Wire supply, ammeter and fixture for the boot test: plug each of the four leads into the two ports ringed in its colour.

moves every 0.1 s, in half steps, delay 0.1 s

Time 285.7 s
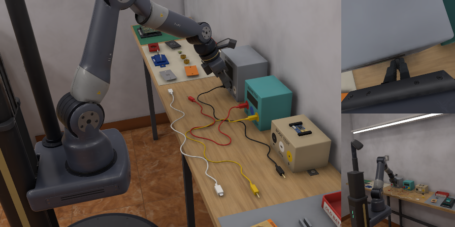C531 R539659559542591509520500402011e458556515

R497500497
R497500497
hold
hold
R497498497500500500513
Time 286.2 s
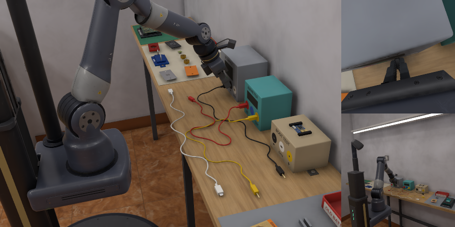C531 R539659559543590509521500402011e458556515

hold
R499498498
hold
R497494499
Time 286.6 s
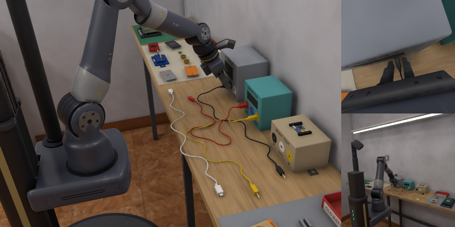C531 R539659559542590509521500402024e458556515

R493484498500496500500
R486472497500490500500
R478462493500482500500
R472464494500472500500
